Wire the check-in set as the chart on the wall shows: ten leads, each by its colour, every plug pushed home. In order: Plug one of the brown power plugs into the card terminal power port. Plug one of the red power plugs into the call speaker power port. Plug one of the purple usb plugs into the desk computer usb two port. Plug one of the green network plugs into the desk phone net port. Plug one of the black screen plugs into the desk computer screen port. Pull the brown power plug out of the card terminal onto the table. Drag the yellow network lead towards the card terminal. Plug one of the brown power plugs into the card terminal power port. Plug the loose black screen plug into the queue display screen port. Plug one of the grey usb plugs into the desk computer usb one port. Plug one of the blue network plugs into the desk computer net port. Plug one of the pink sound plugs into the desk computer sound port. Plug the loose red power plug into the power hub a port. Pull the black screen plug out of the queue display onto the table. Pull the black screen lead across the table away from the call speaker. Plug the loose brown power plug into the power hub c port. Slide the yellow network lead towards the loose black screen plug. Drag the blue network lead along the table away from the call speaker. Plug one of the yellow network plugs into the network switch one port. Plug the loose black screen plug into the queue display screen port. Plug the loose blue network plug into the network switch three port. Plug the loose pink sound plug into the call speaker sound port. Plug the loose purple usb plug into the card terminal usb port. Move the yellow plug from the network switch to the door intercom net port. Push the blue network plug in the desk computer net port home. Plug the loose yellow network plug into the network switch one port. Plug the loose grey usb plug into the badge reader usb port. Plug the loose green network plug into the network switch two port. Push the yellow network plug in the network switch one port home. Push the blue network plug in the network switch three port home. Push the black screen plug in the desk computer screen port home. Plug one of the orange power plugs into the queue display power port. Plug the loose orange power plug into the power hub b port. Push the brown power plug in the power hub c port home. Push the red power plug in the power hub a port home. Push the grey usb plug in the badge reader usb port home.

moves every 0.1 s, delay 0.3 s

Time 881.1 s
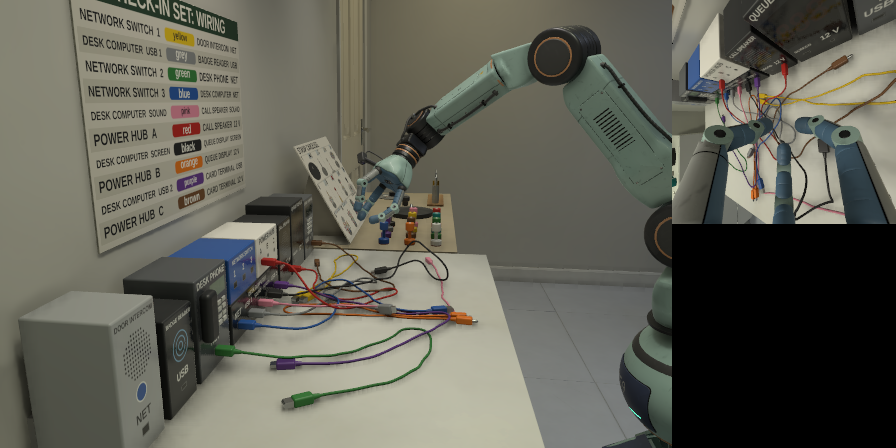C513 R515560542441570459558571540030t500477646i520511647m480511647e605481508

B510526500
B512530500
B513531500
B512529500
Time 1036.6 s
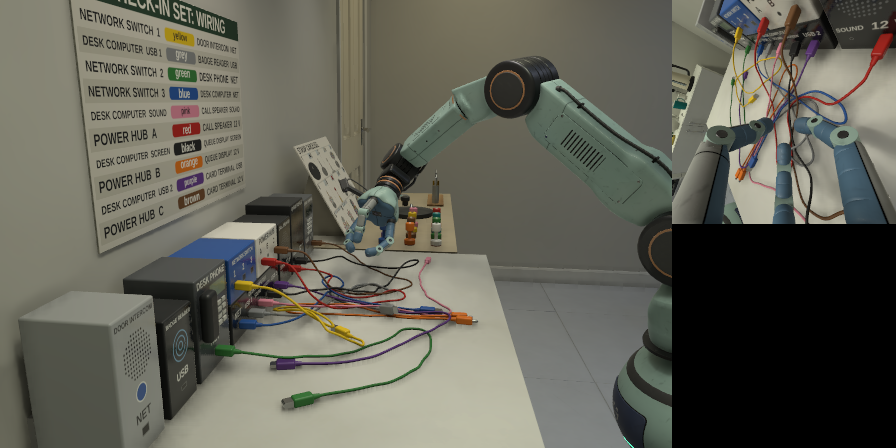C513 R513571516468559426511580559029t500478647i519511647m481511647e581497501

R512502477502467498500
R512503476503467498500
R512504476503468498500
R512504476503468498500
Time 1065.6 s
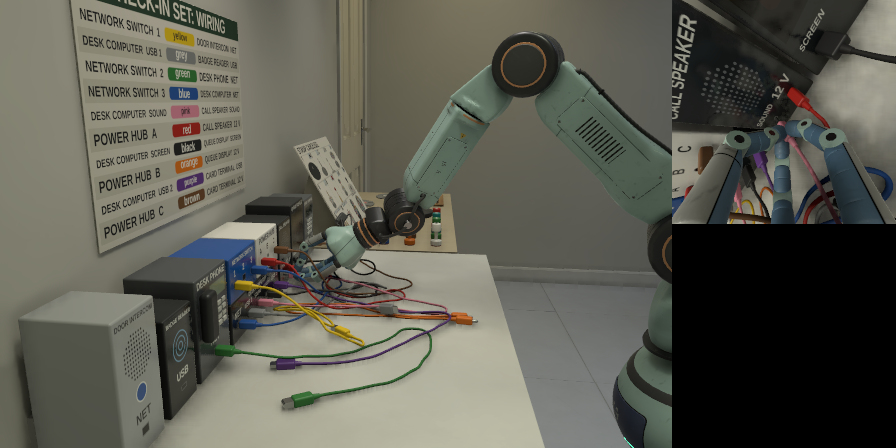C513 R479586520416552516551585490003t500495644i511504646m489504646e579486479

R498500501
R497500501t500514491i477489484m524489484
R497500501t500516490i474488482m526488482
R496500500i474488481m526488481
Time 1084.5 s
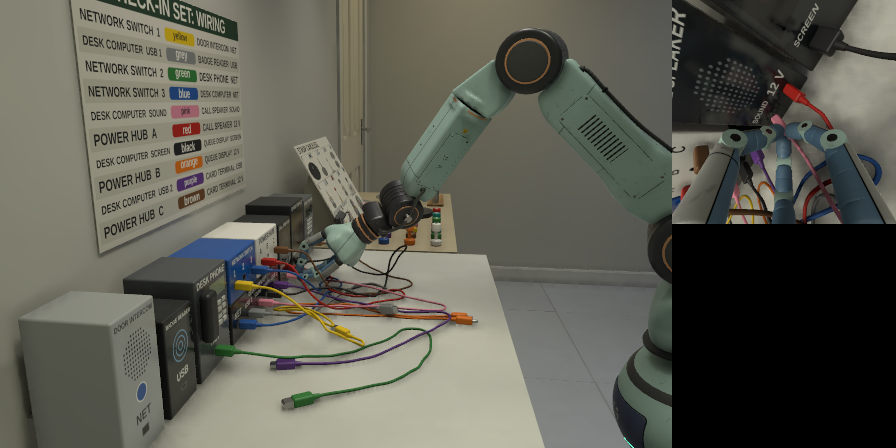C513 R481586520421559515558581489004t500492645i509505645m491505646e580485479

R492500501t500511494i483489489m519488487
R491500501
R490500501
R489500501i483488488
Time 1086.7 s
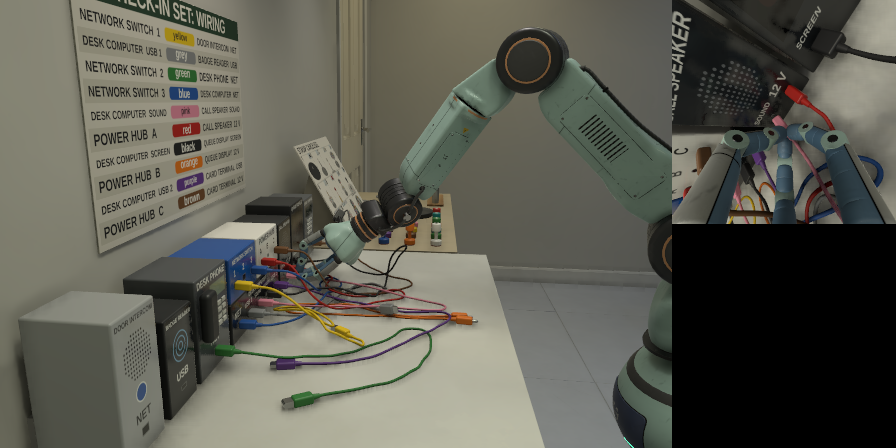C513 R481585520421559515558581489002t500495643i508507645m491507647e580485478

R498499500
R498498500t500507496i485490490m517489488
R497498500
R495499500
R494499501
R493499501
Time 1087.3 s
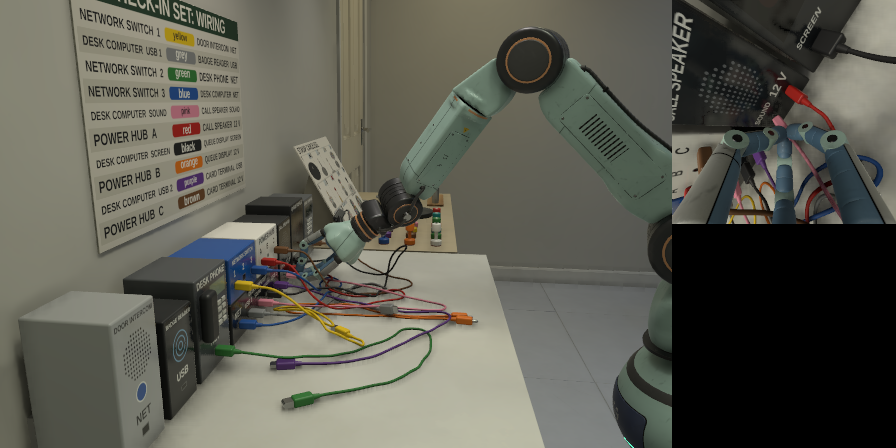C513 R481585520421559515558581489002t500495643i508506645m491506647e580485478

R493499501
R492499501
R491499501
R490499501i485489490
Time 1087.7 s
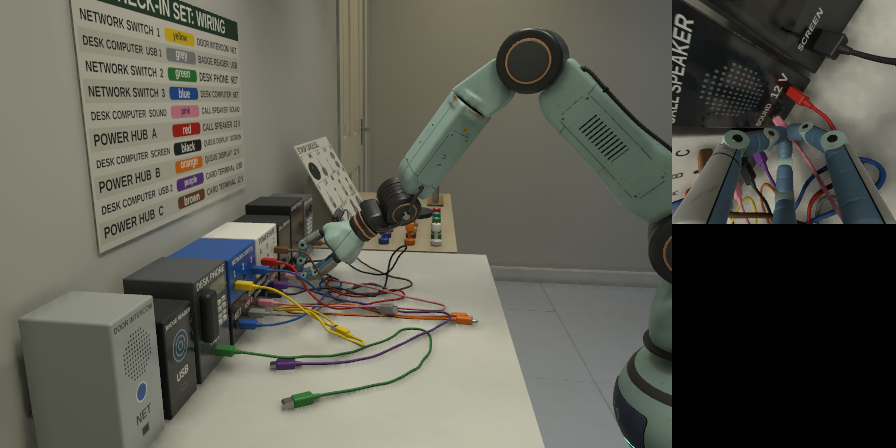C513 R480585520421560515559580489002t500496643i508507645m491507647e580485478

hold
hold
hold
R496500500
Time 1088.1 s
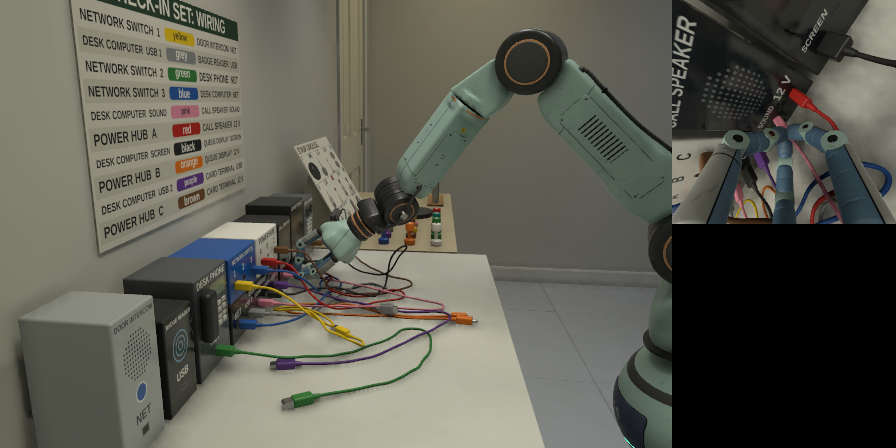C513 R479585520421560515559580489002t500496643i508507645m490507647e579485479

R498501500t500505497i486490491m517489489
R499501500t500500499i492493494m511493492
Rt500490503i503500499m499500498
Rt500483504i511505501m491505500
Rt500482504i512506502m489506501
Rt500490502i512506503
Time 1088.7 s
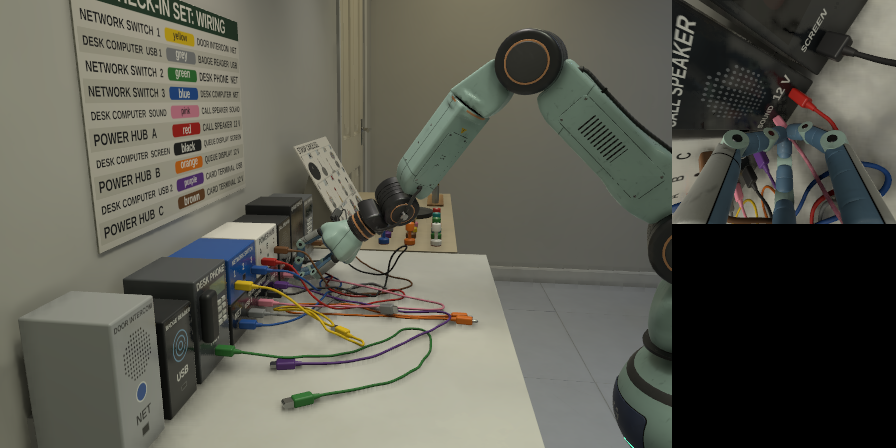C513 R479585520421559515558581489002t500494643i508506645m490506646e579485479

Rt500497500i505503501m496502501
Ri501501500
hold
R501500499
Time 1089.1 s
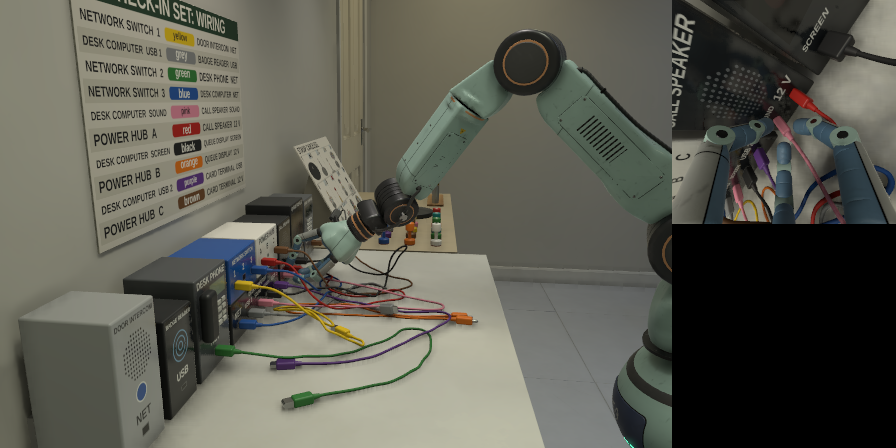C513 R479585520420559515558581490030t500477647i520511647m480511647e579485479

R502500499
R504499499
R505499500i499500500
R508497499
R511495498
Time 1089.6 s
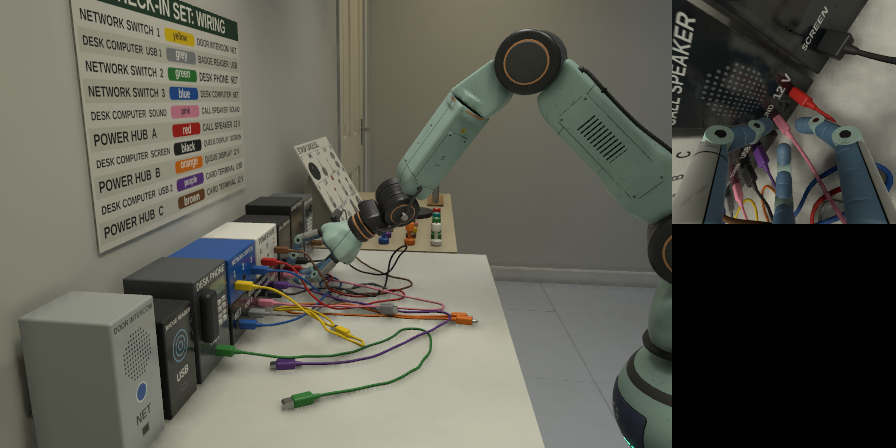C513 R480585520420559515558581490030t500477646i520512646m480511647e580485478

R513490498
R514487497
R516484491499500498500
R518483483498500496500
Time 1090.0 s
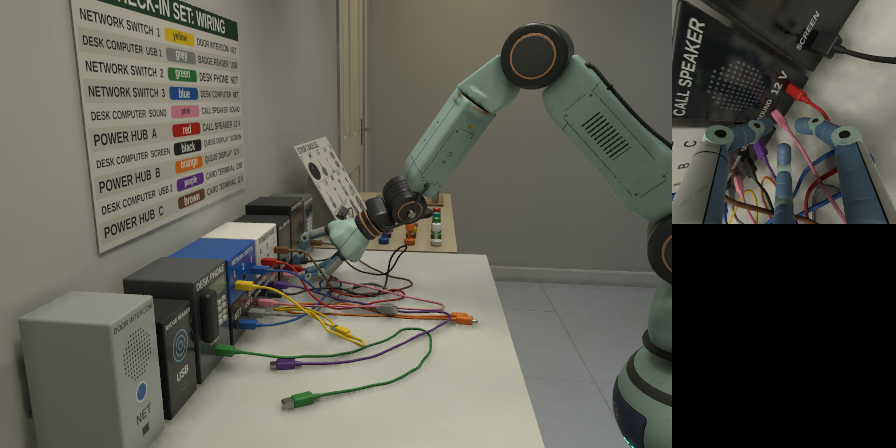C513 R484582519420559515558581490030t500477646i519512646m480511647e583482477

R518481473498499494500
R517482464498499492500
R515482458499498492500
R513484455500498493500
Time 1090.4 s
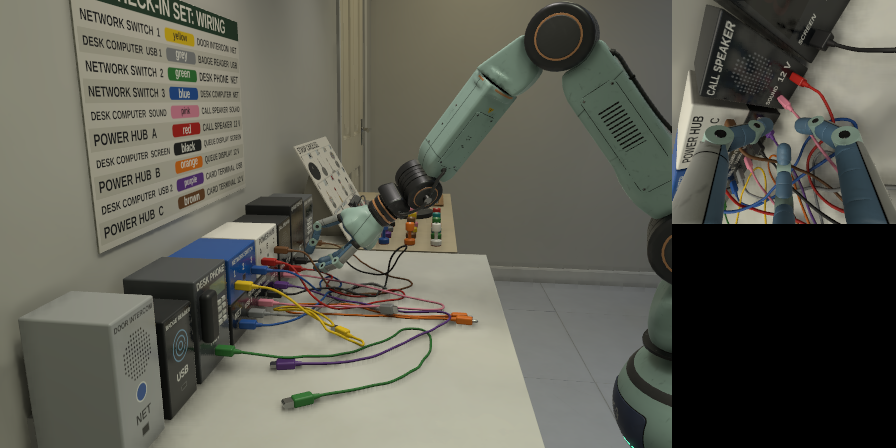C513 R491575512423563513562578488030t500477646i519512646m480511647e592475471

R510487456501498494500
R507490458502498496500
R505493459503498498500
R504496461503497499500
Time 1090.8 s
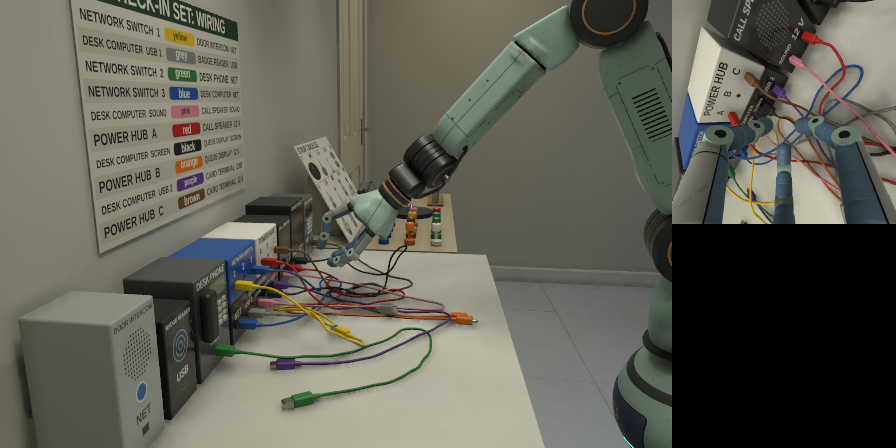C513 R498567491430571512570571490030t500477646i519512646m480511647e603468462

R503499472
R500500483501499500500
R499501486501499501500
R500501486501498501500e501500499
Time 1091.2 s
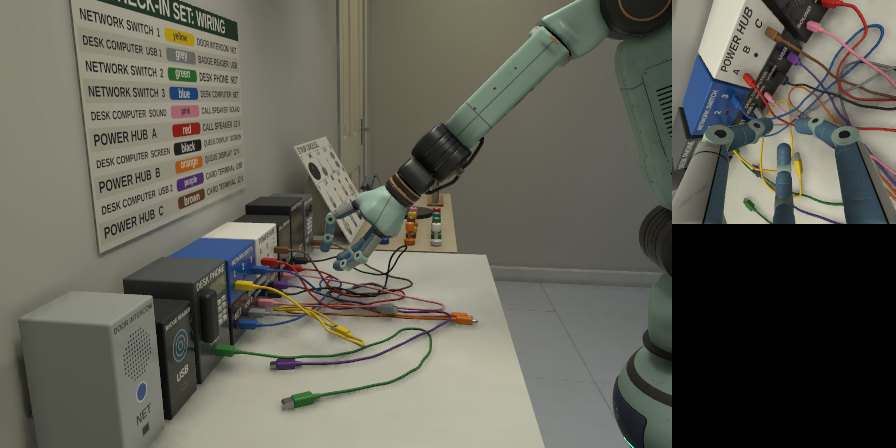C513 R499565477431571513571570494030t500477646i519512646m480511647e609466458

R501501487500498501500
R499501484500498501500
R498506473501497502500
R497504461501496504500
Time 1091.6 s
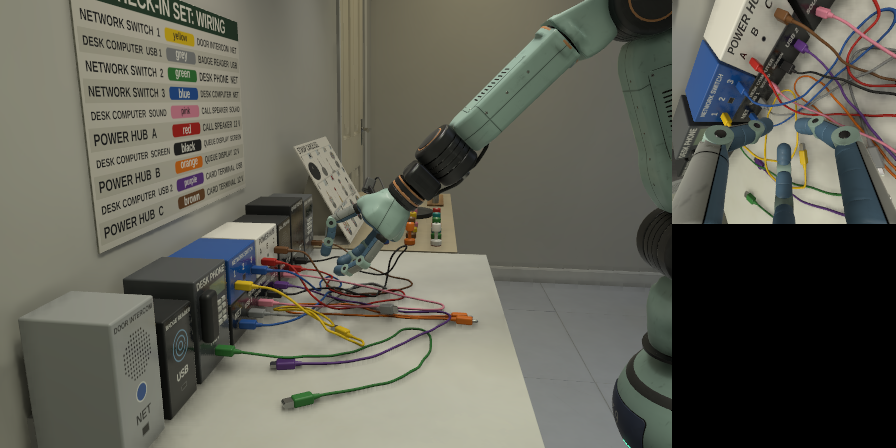C513 R499564472430570512570571497030t500477646i519512646m480511647e610465457

R496508455500495505500
R495511453499494506500
R493514454498493506500
R492515457497494505500
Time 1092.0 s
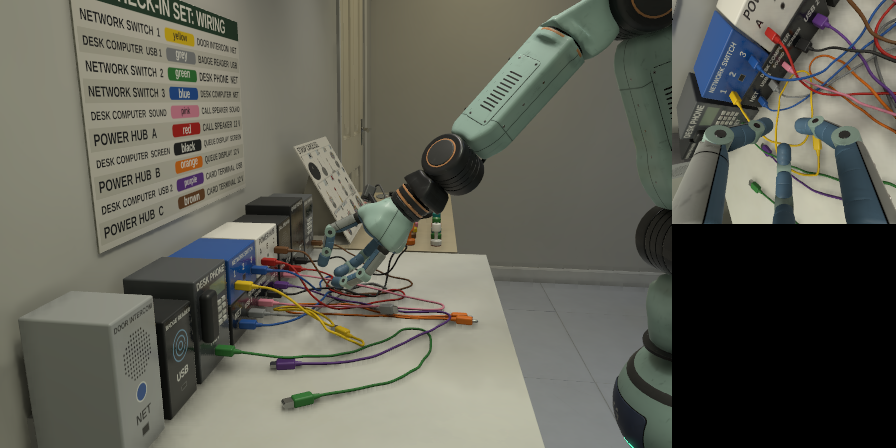C513 R498567456426567509567574501030t500477646i519512646m480511647e607466456

R492516464496495505500
R492516472495495504500
R493516481496496502500
R493515488498498501500
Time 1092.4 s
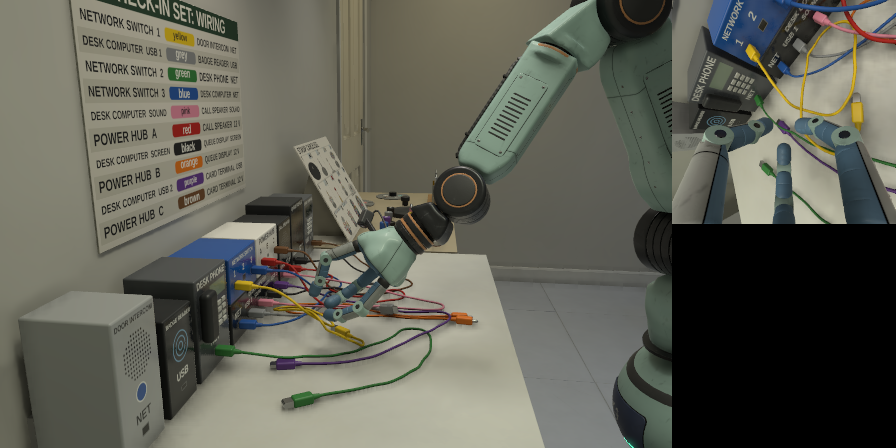C513 R494575436420560499560580504030t500477646i519512646m480511647e598470452

R495509495
hold
hold
hold
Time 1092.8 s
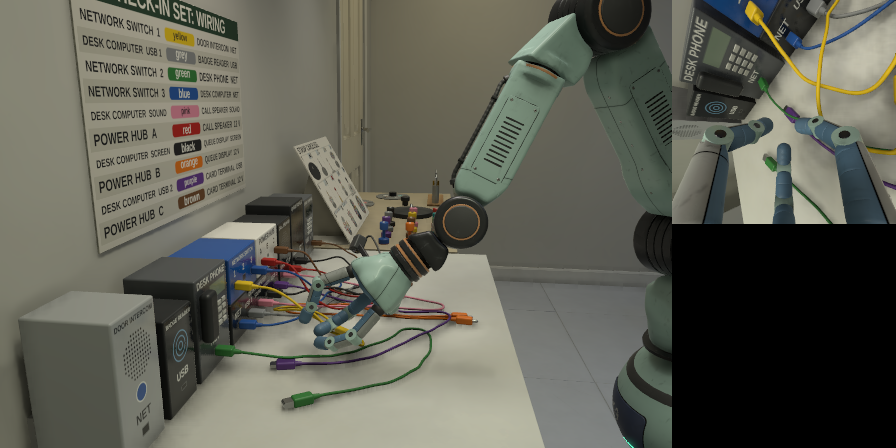C513 R491580432419559496559581503030t500477646i519512646m480511647e591473450

R497501498498507499500
R494502496496514497500
R493503495495516495500
R494503496495516495500
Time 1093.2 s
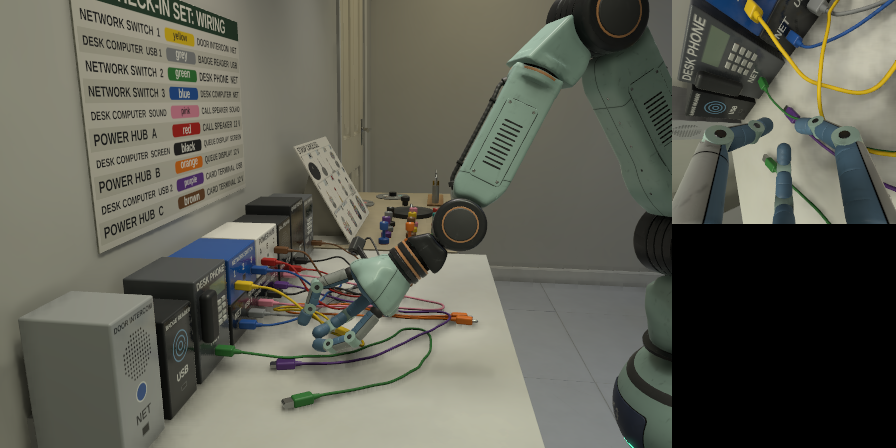C513 R491580432419559498559581500030t500477646i519512646m480511647e591473450

R494503496496516495500
R493503495496516495500
R493504495496517495500
R494504496496517496500
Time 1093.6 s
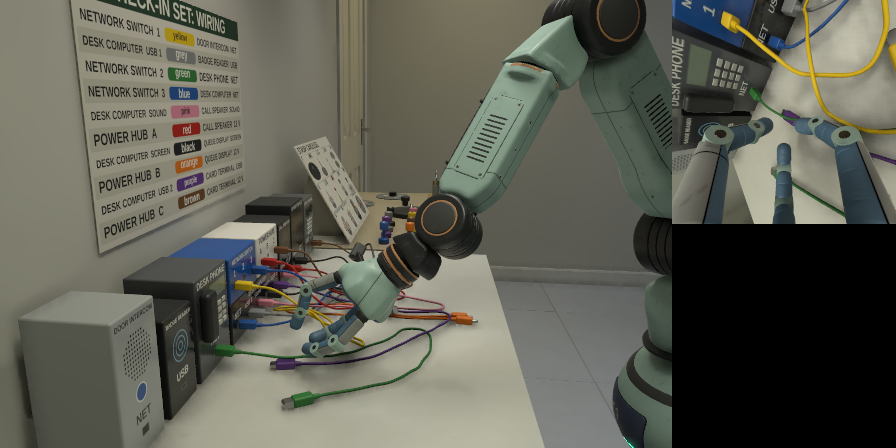C513 R488581430425565512562575479030t500477646i519512646m480511647e588475446

R494504496495517495500
R493504497496515495500
R495507498498509497500
R497510500
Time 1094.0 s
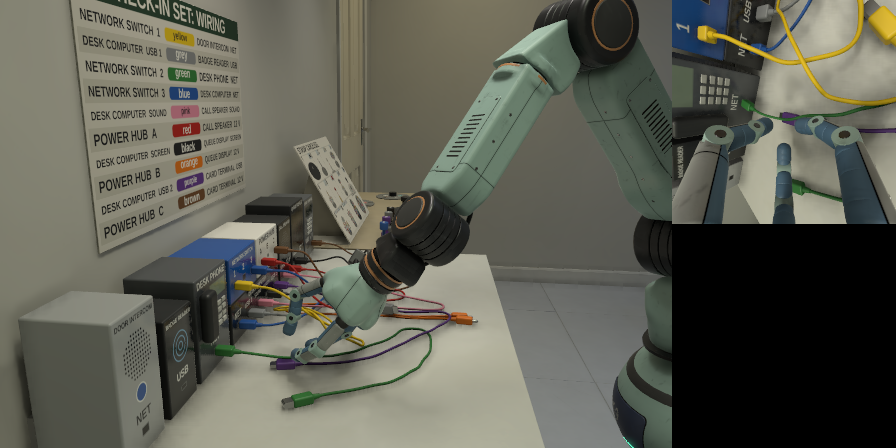C513 R485583429435571525559569459030t500477646i519512646m480511647e583479441

R499509502499501500500
R499506501
R500504500
R500502500
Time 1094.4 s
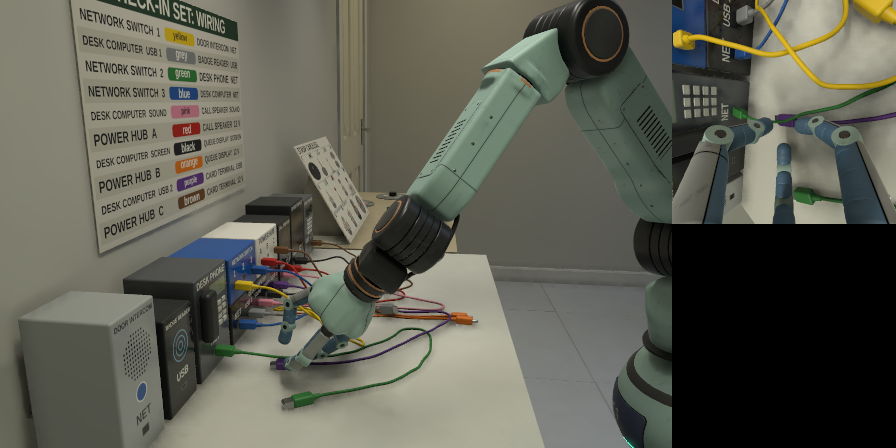C513 R484586428439574529558566452030t500477646i519512646m480511647e579482439

Ri501500500
hold
hold
R500502500
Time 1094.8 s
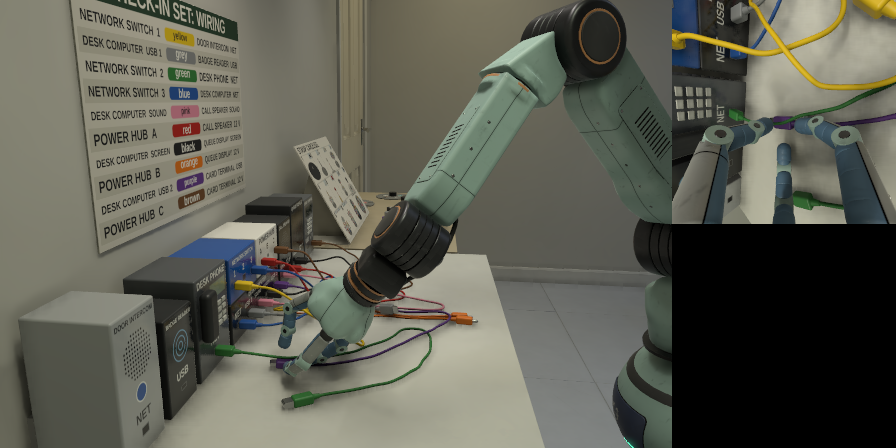C513 R484588429439574529557566452030t500477646i519511646m480511647e579482439

R500503499
R501502498i501501501
R501501495
R502501492
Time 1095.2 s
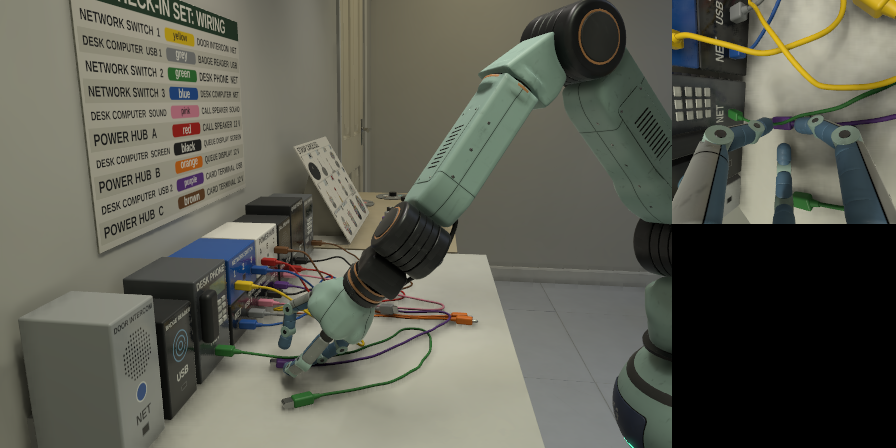C513 R484588428439574529558566452030t500477646i520510646m480511647e579483439

R502501489i500503501
R502500487i500504501
R502500486i500505501
R502500488
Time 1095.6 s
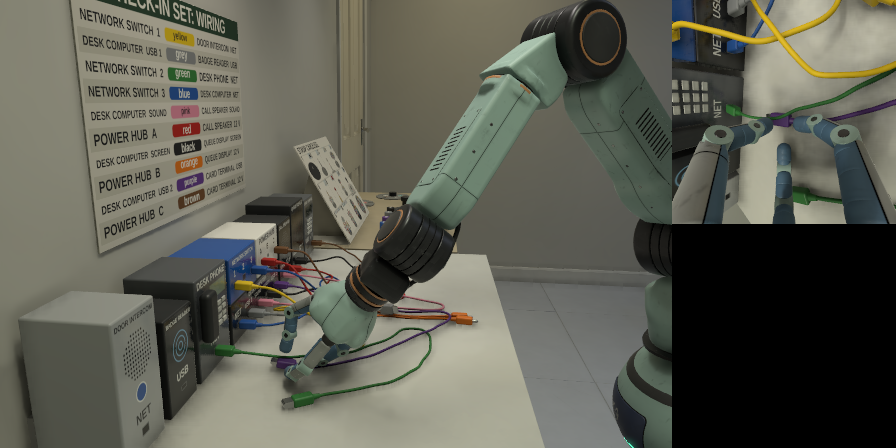C513 R484588425439574529557566452030t500477646i521509646m480511647e579483438

R501500491i500505501
R501497494
R501494497501499500500i500505500
R501490499502496502500i500504500
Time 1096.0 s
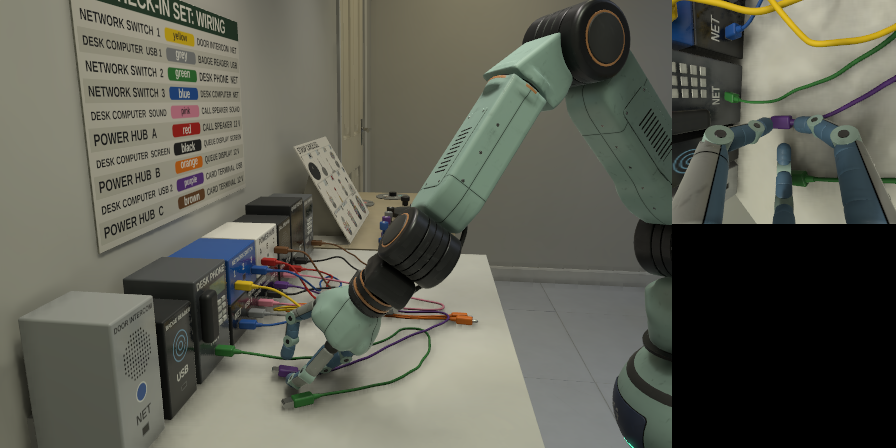C513 R485588420439574529557566452030t500477646i520510647m480511647e579484436

R502489501503493503500i500500499
R504489502504490504500i500497500
R506491503505488505500i500497500
R508493503506487505500
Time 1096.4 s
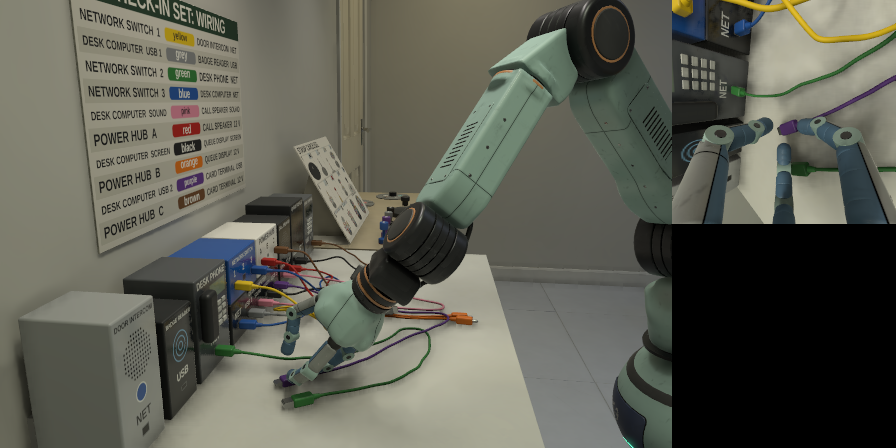C513 R486584419436572527559569457031t500477646i520515647m480511647e581481437

R509495503506487504500
R510496503505488504500
R510497503505489504500
R509499503505489504500
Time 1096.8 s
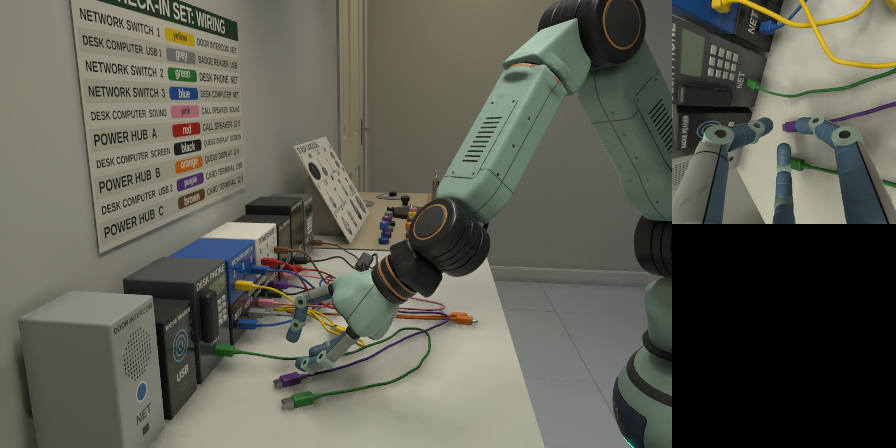C513 R489581420427565520560576475030t500477646i520512647m480512647e586477440

R507500502504491504500
R504501501502495502500
hold
hold
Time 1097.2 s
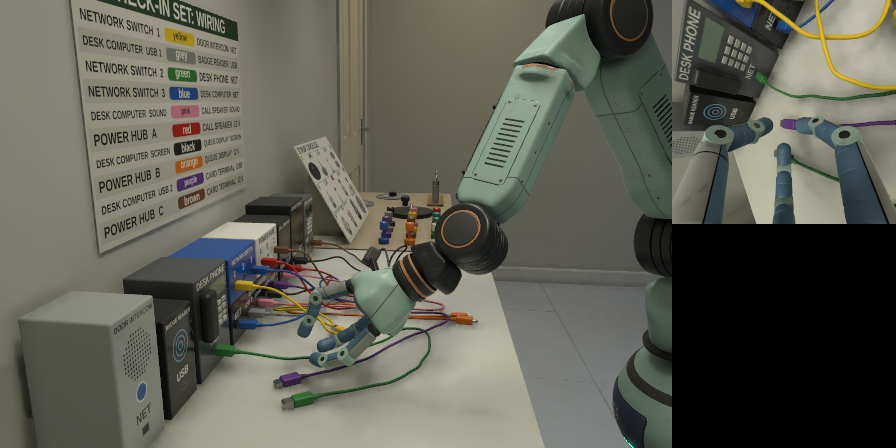C513 R493580421420559512558581491030t500477646i520512647m480512647e589475442

R500500500500500500500
hold
R500498501501499499500
R500494501501498496500
R500489501501496494500
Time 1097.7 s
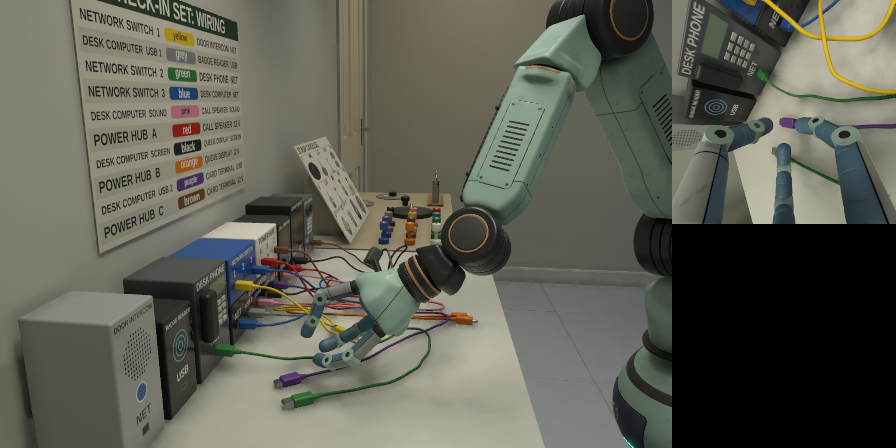C513 R493580421420559511558581491030t500477646i520512647m480511647e589475443

R499486502501494493500
R499486502500492492500
R499485502499490492500
R500487502498490493500
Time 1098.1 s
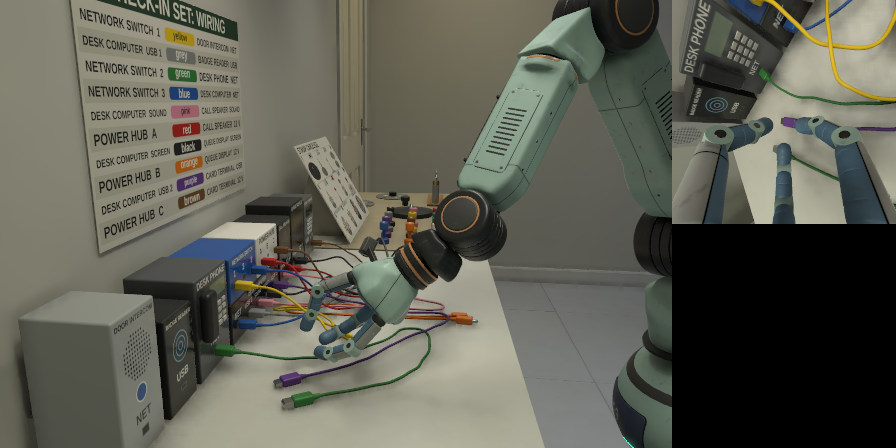C513 R493576422424564508564576496030t500477646i520512647m480511647e593473445

R499489503498490495500
R499493503498490497500
R499497502498491498500
R499498501498493499500
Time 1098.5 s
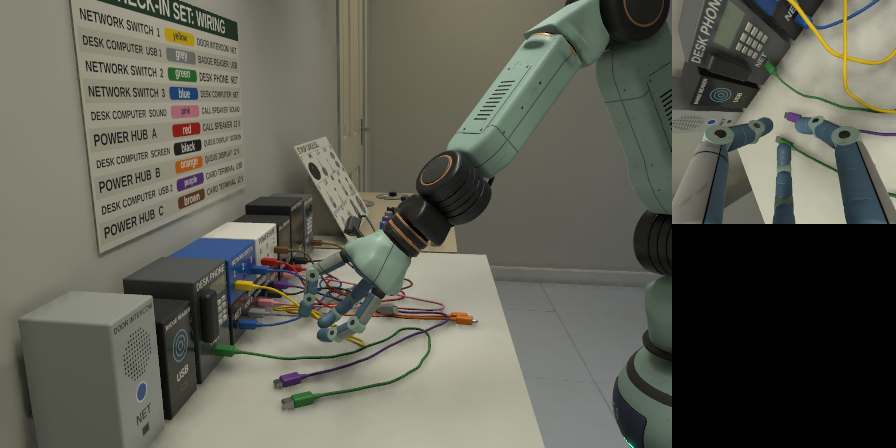C513 R493571423431572496572570505030t500477646i520512647m480511647e598470450

R499499501498494500500
R500501502498494500500
R500502502498494500500
R500503502498494501500
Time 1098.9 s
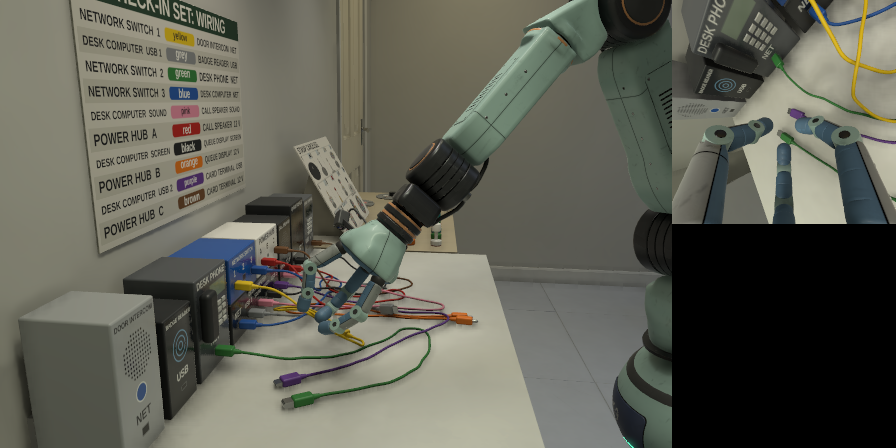C513 R492570423433573486572569511030t500477646i520512647m480511647e599469452

R500504501498494501500
R500504502499495502500
R500505502499495502500
R500507502498495503500
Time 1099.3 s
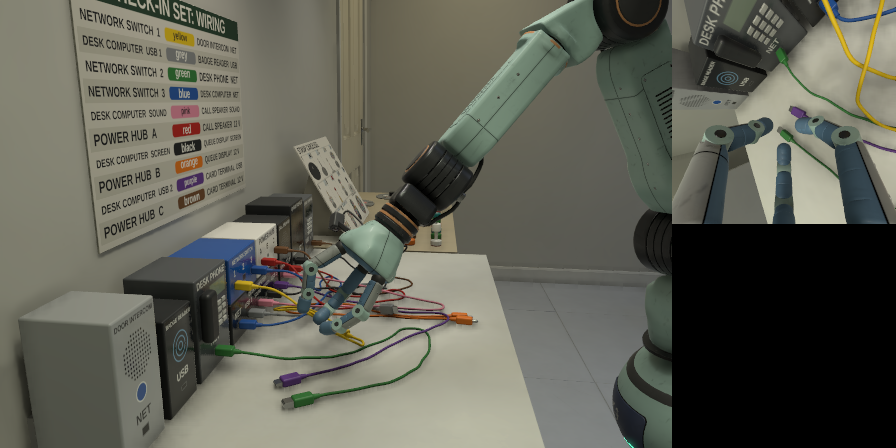C513 R492571423434572478570570515030t500477646i520512647m480511647e598470453

R499508501498494504500
R499510501499494505500
R500512502499494505500
R499511502500495506500
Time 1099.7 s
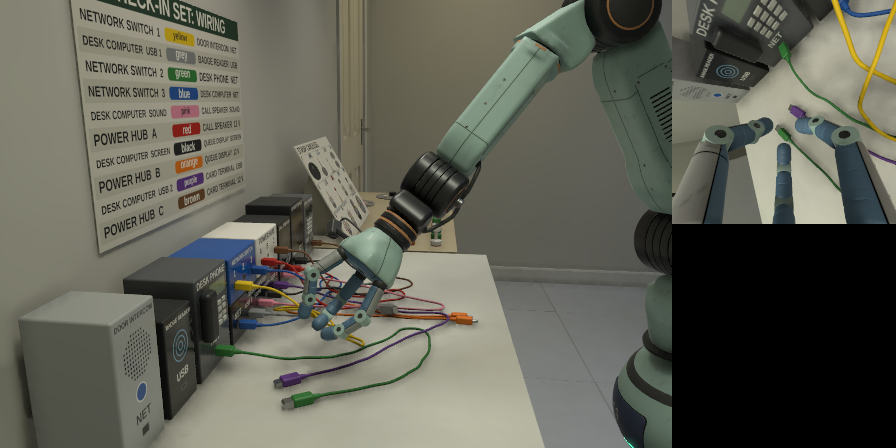C513 R492573424433568471565573520030t500477646i520512647m480511647e596471453

R499511502500496506500
R500510501500497506500
R499508501501497505500
R499506501501498503500
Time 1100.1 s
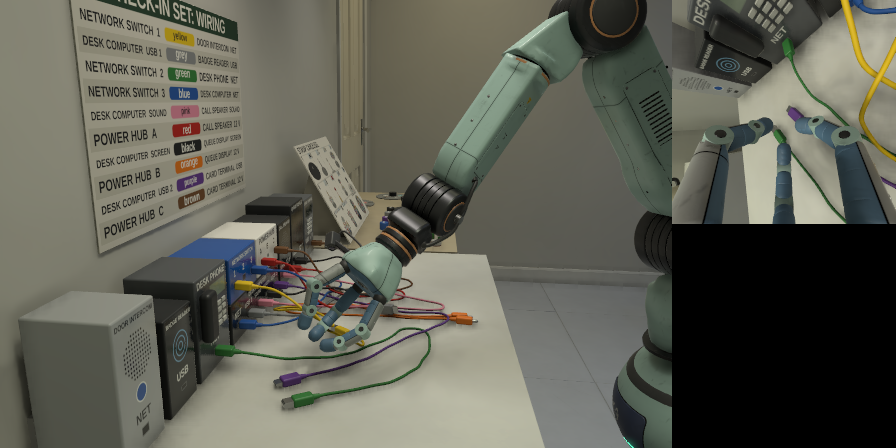C513 R492578424430562465557578524030t500477646i520512647m480511647e591473454

hold
hold
hold
R495507497
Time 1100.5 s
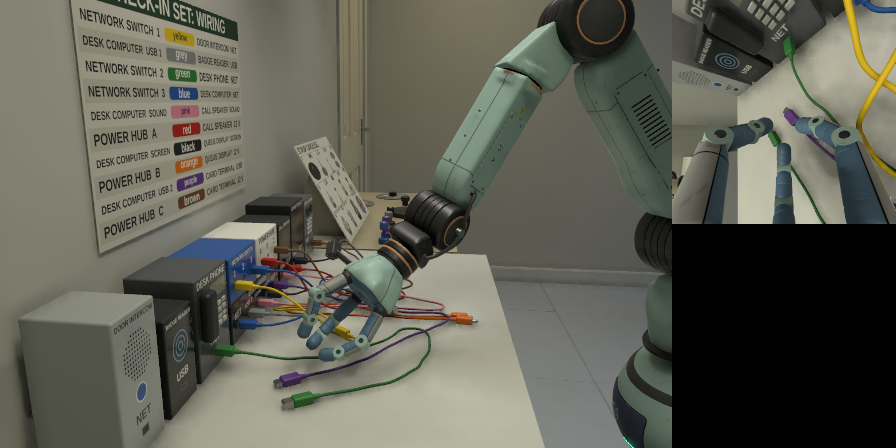C513 R491581425428559464553581526030t500477646i520512647m480511647e589474454

R490513495
R489515494
R490512495500500501500
R491510496
R492508496
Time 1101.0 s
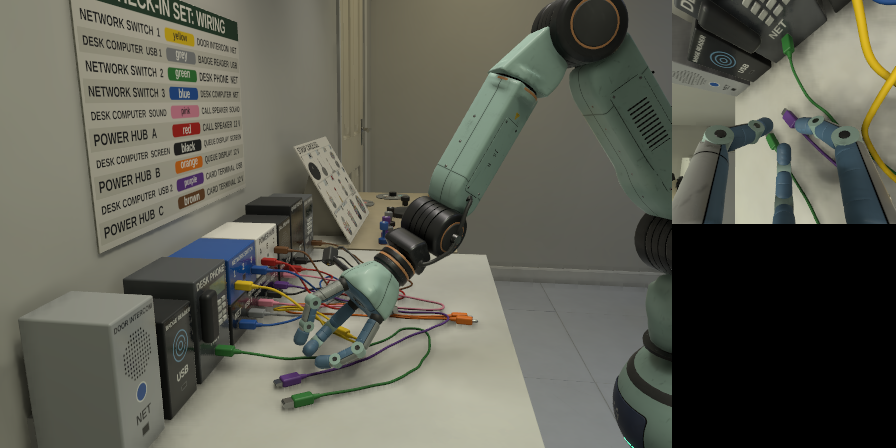C513 R488585423428559464553581526030t500477646i520512647m480511647e584478453

R495505497
R497503498t500505500i495497500m505497500
R498503499
R499504500t500505500i495497500m505497500
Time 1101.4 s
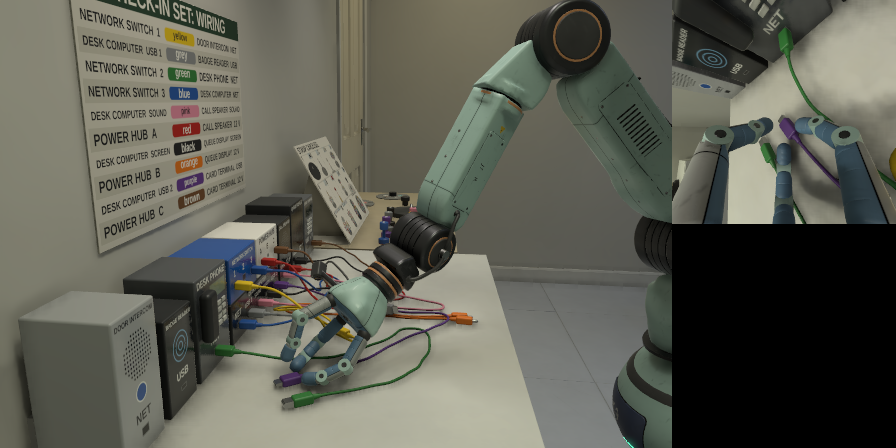C513 R485589421428559464552581526030t500477646i520512647m480511647e579481452

R500504500t500505500i495497500m505497500
R500505500t500505500i499500500m501500500
R500505500t500505500
R500505500t500505500
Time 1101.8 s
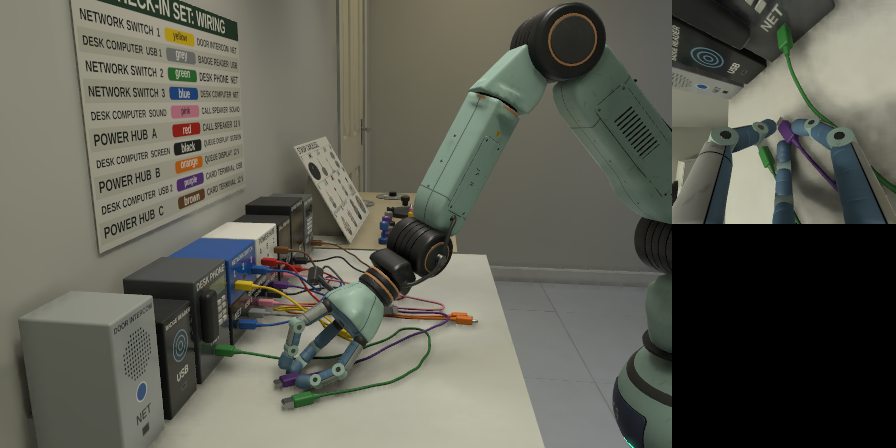C513 R484590421427558464552581526018t500483647i515507647m485507647e578482452

R500505500t500505500
R499505499t500505500
R499505499t500505500
Rt500503498i495502499m505502499
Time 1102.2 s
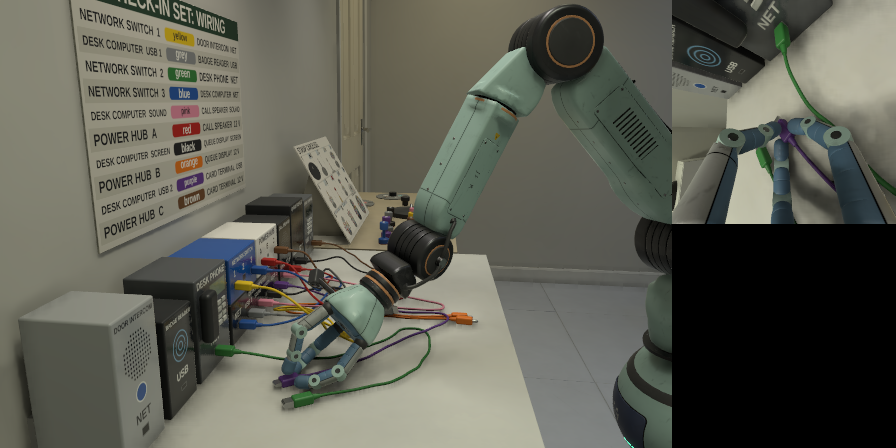C513 R484591421427558464552581526013t500489647i515504646m485504646e578482452

Rt500508495i488498495m512498495
Rt500513492i482495491m518495491
Ri482495491m518494491
Rt500513493
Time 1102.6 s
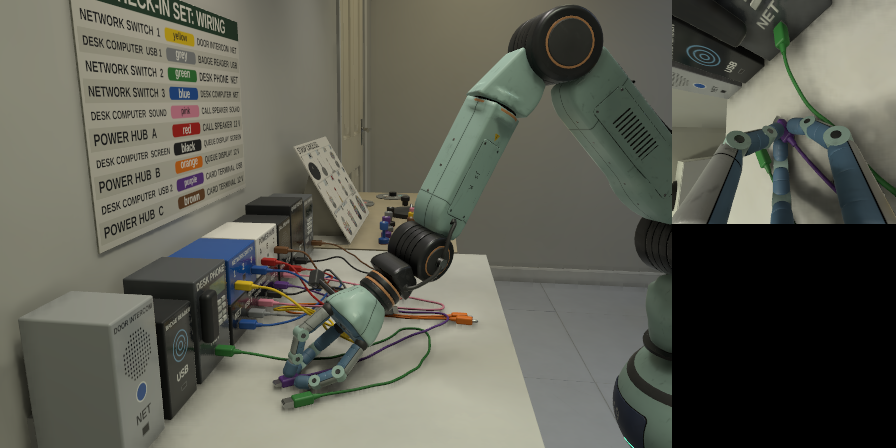C513 R484591421427558464552581526010t500492646i514503645m486503646e577482452

R500503500
R500500500
R501495500
R504486503500502498500
R508478508499504496500
R514474516498509492500
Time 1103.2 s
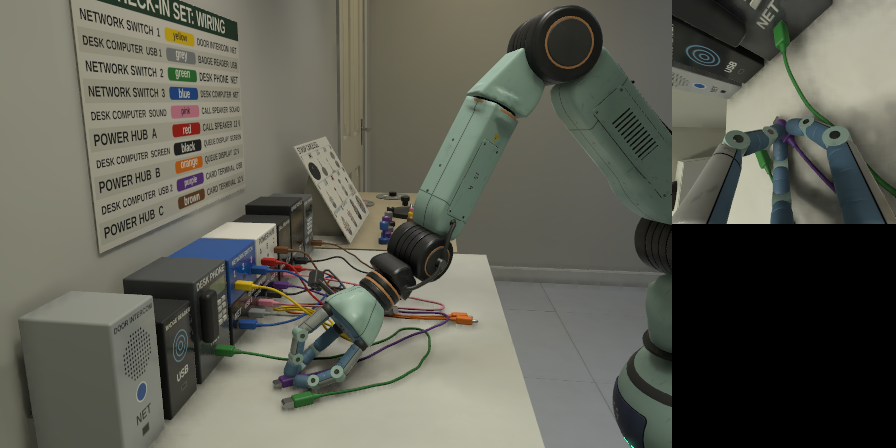C513 R484591421427558464552581526007t500494645i514504645m486504646e578482452

R520476525497515488500
R526479532498521486500
R529481537499524487500
R526486533500521490500
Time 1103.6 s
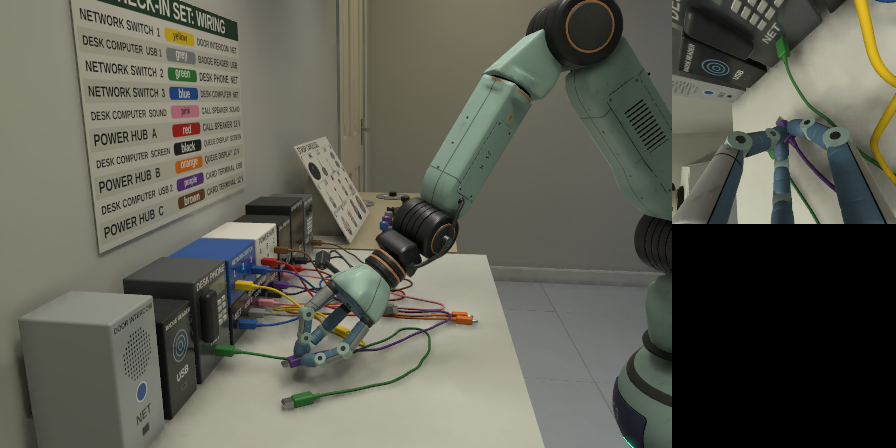C513 R489581426429564470561577519006t500496644i513505646m486504646e590474454

R517492523500514493500
R508497511500507496500
hold
hold
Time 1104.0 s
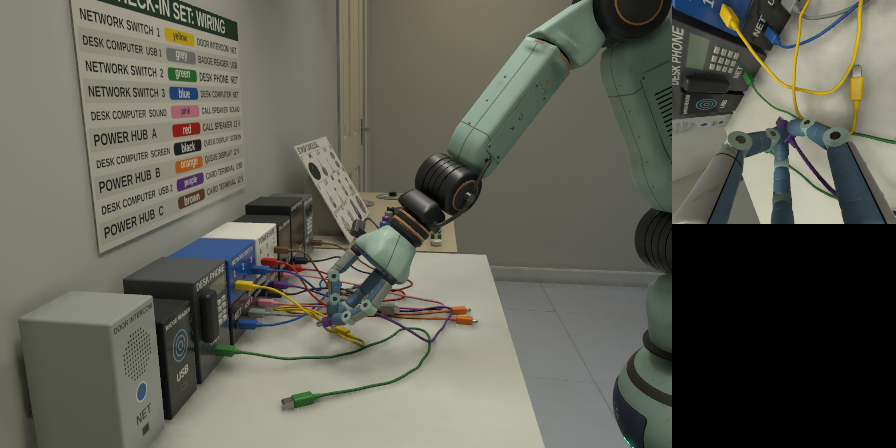C513 R500575441434574489575566496006t500496644i513505646m486504646e604467455

hold
hold
hold
R501500513501501501500
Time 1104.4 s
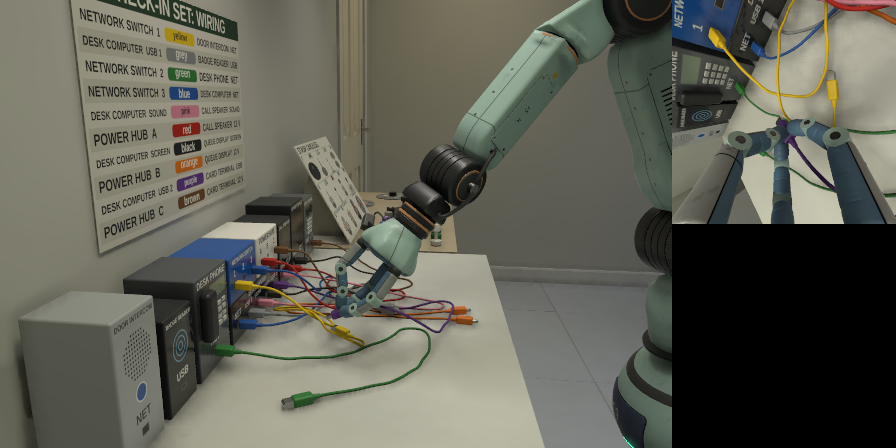C513 R502574443435576491576564493006t500496644i513505646m486504646e605467455

R503500527501502502500
R505500538502504503500
R505500546502505503500
R505501554502507502500
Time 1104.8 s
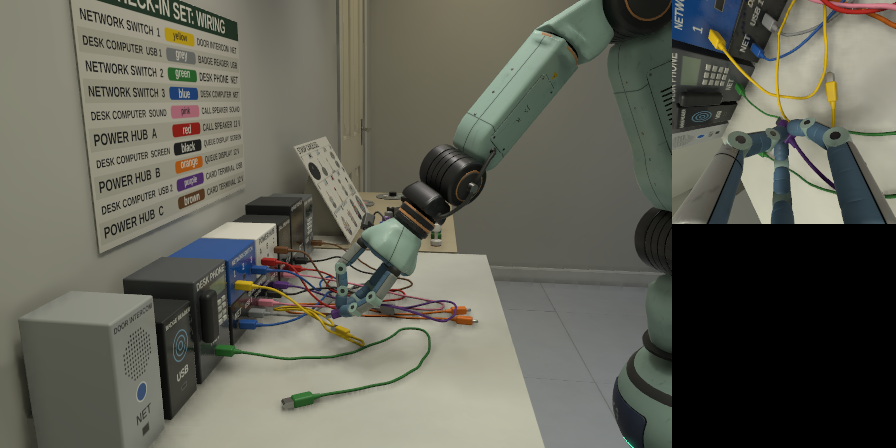C513 R502574446435575493576565493006t500496644i513505646m486504646e606467456

R505501561502509502500
R505501563503509502500
R505501565503509503500
R504501564503509503500
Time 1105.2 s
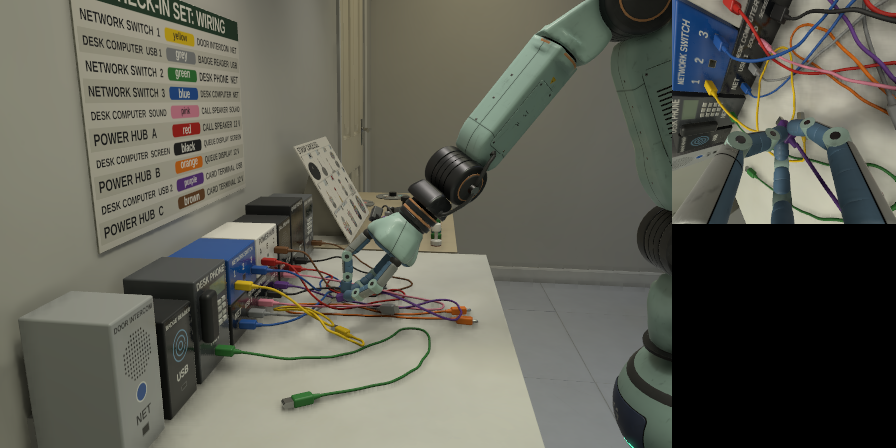C513 R505575471431573502572568487006t500496644i513505646m486504646e606466459

R503502565503509502500
R502502565503508503500
R501503566503507503500
R500503565503506503500
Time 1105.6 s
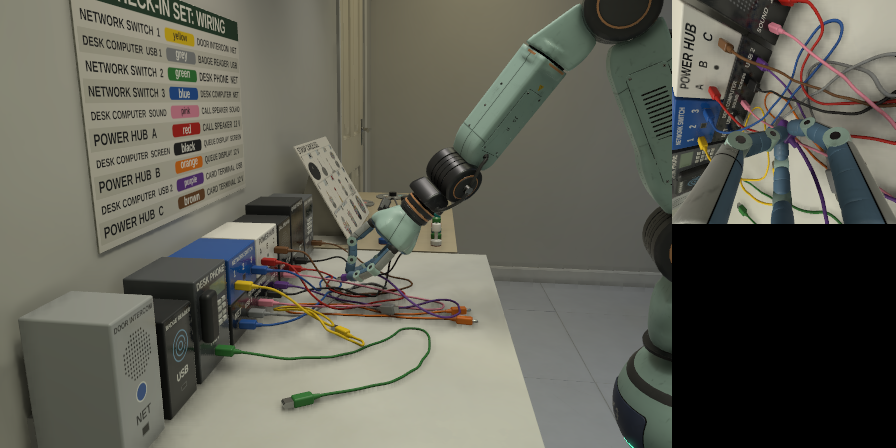C513 R507576496430570512568571481006t500496644i513505646m486504646e603468464

R499503566503505503500
R497504564503503504500
R495505563502502505500
R492507564502500505500
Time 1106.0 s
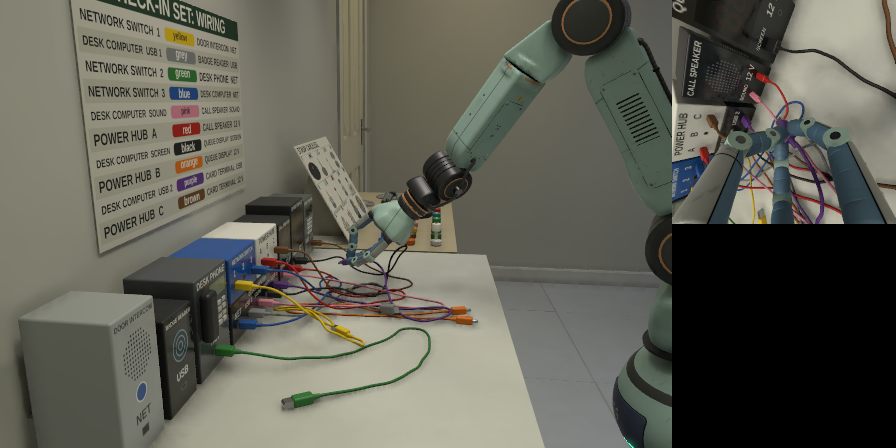C513 R507578528428566521562575478006t500496644i513505646m486504646e596473474

R490507560503498505500
R487507553503496505500
R484507544503494505500
R481508535503493505500
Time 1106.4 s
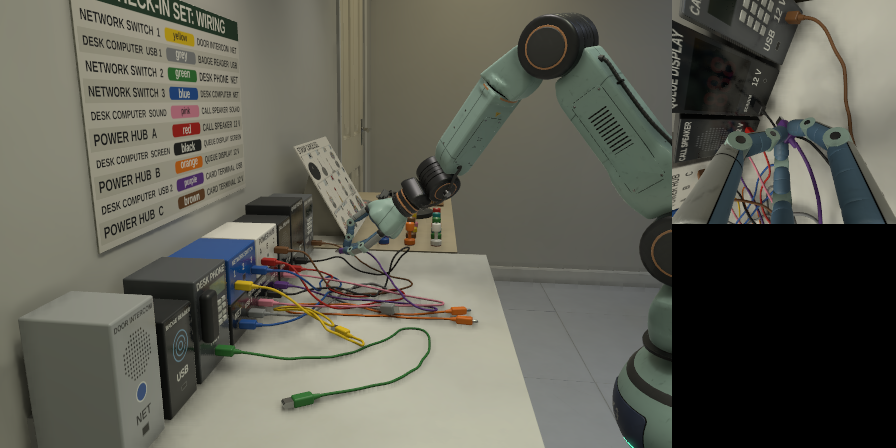C513 R505580553424562522558579480006t500496644i513505646m486504646e590483490

R479507526503493505500
R479505516502495503500
R482503508
R489501503
